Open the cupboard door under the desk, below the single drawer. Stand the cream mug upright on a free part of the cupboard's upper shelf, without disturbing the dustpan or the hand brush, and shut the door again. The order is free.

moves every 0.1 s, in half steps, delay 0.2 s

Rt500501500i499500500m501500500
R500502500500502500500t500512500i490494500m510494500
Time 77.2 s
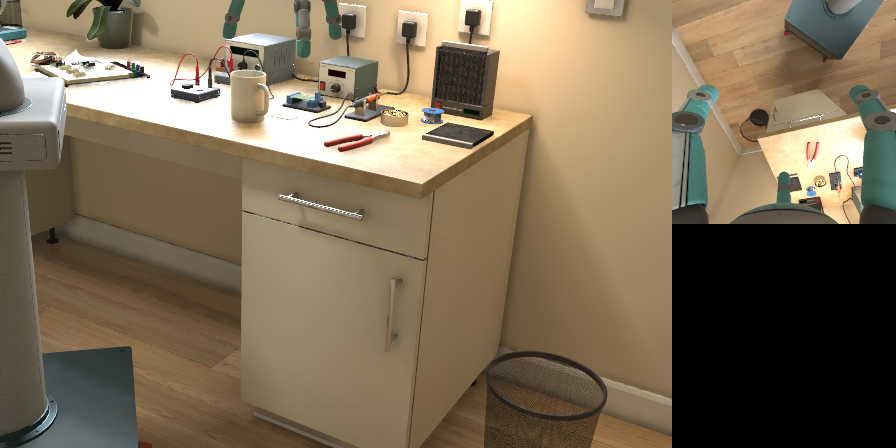C522 R486561597500600500474500597184t500394679i591553679m409553679e382463589

R502506502500504500500
R502516502502510498500t500510499i491495499m509495499
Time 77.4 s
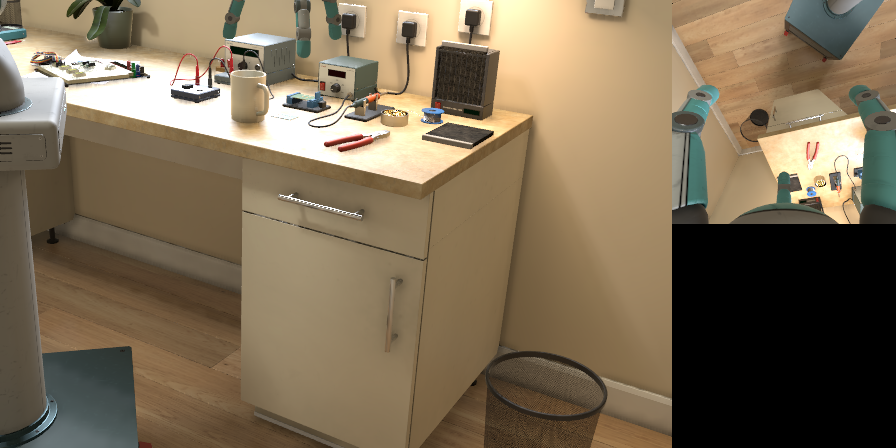C522 R486561597500600500474500597184t500396679i590552679m410552679e383463589

R505526503501516496500t500507499i491495499m509495499
R507538503501522494500t500506500i490494500m510494500
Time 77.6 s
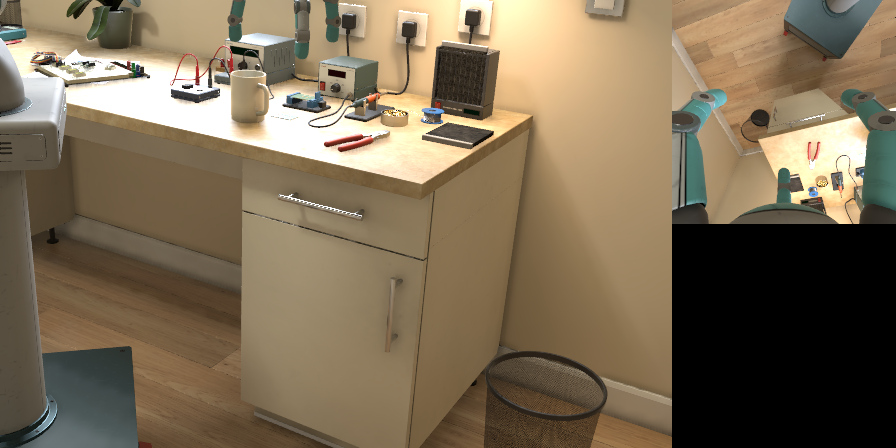C522 R486562597500600500477500597168t500406679i581547679m419547679e383463589

R509550504503528493500t500506500i490494500m510494500
R511560506505532493500t500506500i489494500m511494500
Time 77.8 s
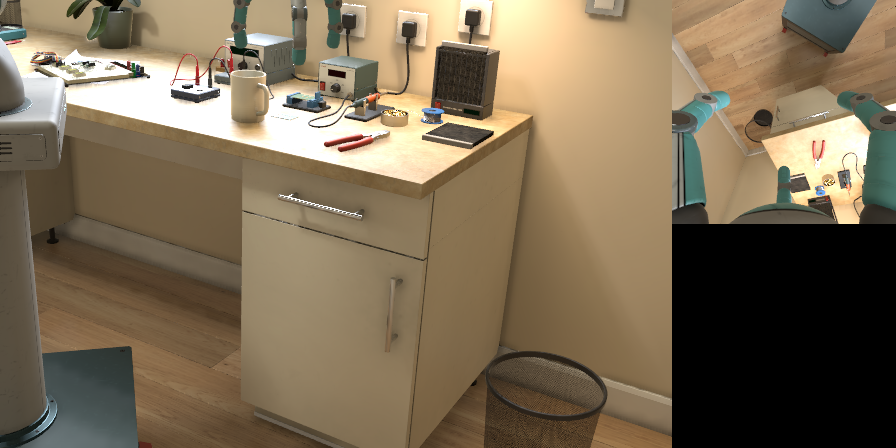C522 R487566598502600500484500599157t500411679i576544679m424544679e383463589

R513564505504532491500t500507500i490494500m510494500
R513572505504532491500t500508500i490494500m510494500
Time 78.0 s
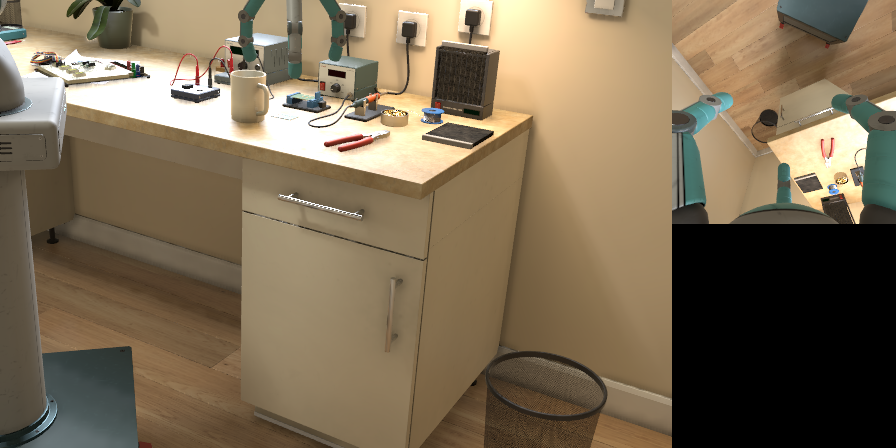C522 R488572598504600501495499600144t500414679i569540679m431540679e384464589

R514576507506532489500t500509500i490494500m510494500
R514582509508532488500t500509500i490494500m510494500
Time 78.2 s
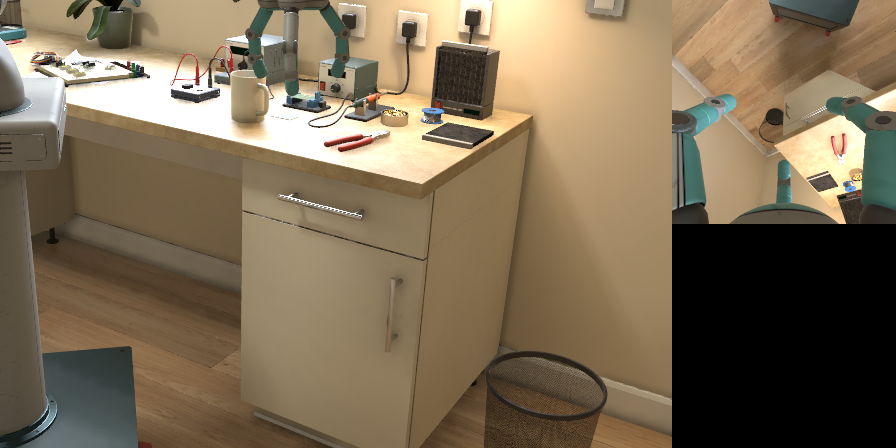C522 R489579599508600502507497600131t500419679i563536679m437536679e386465590

R516586509508532488500t500509500i490494500m510494500
R518592509508530488500t500509500i490494500m510494500
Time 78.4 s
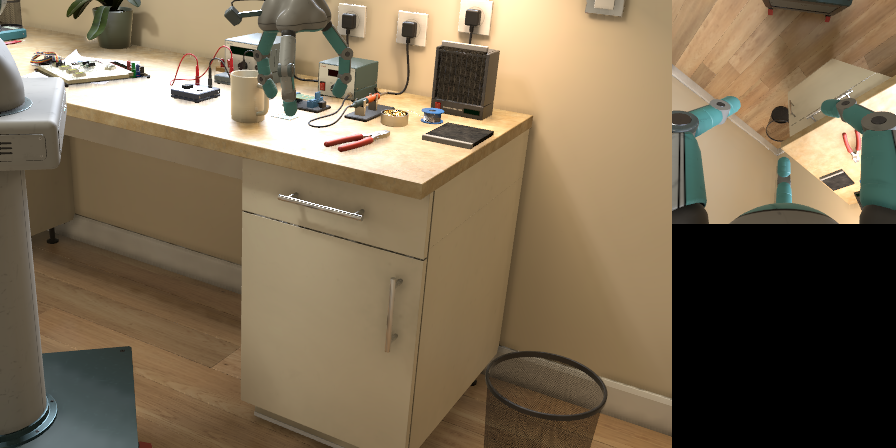C522 R491588600512599503519495598118t500425679i557533679m443533679e388466590

R518594509509528486500t500510500i490494500m510494500
R518594509509528486500t500512500i490494500m510494500
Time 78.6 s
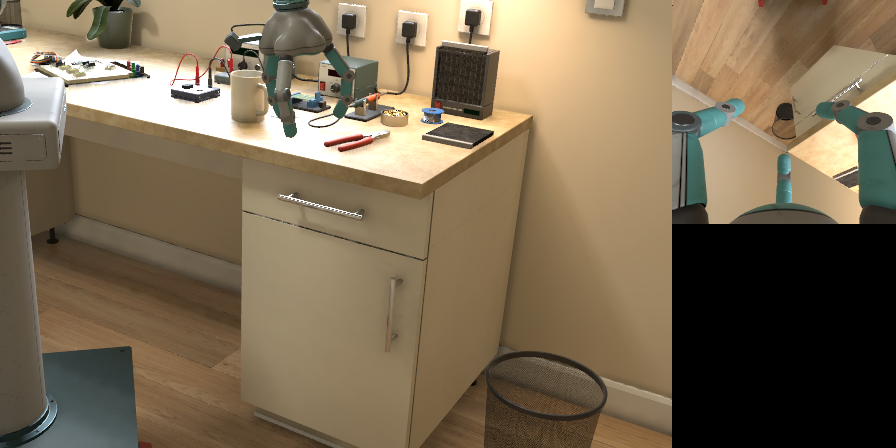C522 R493598601516599504531491595104t500431679i551529679m449529679e392468591

R516596511509526486500t500512500i489494500m511494500
R516596511511524485500t500512500i489494500m511494500
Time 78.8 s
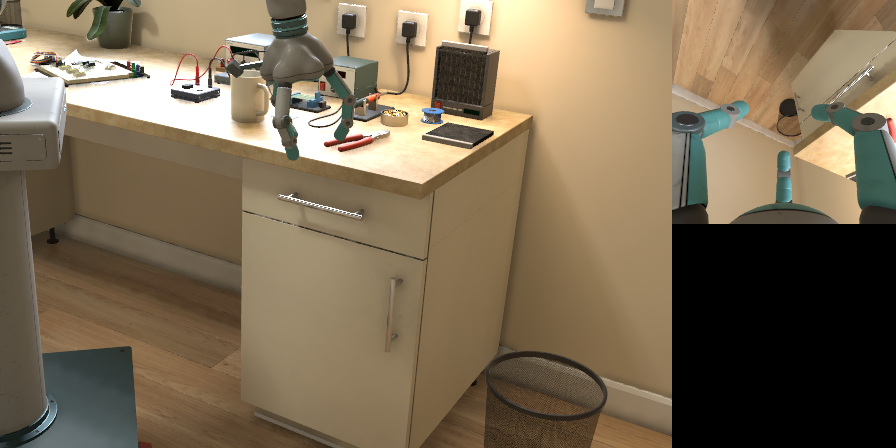C522 R495608602521598506540486591091t500437679i545526679m455526679e396471593

R516596511512524487500t500512500i489494500m511494500
R518596511512522487500t500512500i489494500m511494500
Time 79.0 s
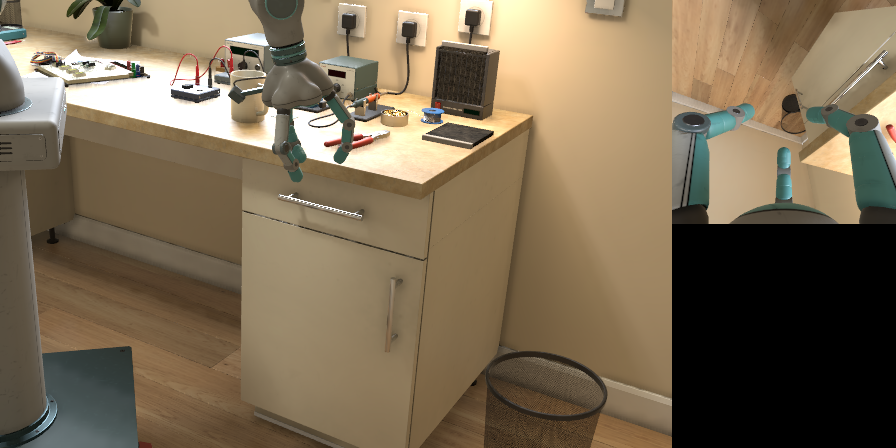C522 R497618603526596507548481586075t500446679i538522679m462522679e401475594

R518594511513522485500t500512500i495497500m505497500
R520594510513522485500t500512500i495497500m505497500
